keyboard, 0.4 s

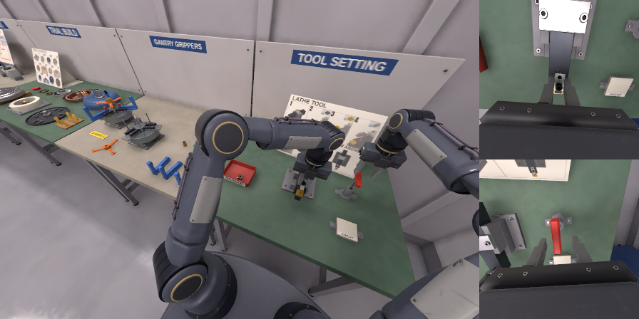R 473 473 381, 0 100 0, 91 0 -41, 45. L 245 506 360, -1 100 0, 91 0 -41, 17. Base. Camera 627, 0 72 69, 100 0 0

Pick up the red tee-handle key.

R> a1 w1 L> a1 f1 w1 x17
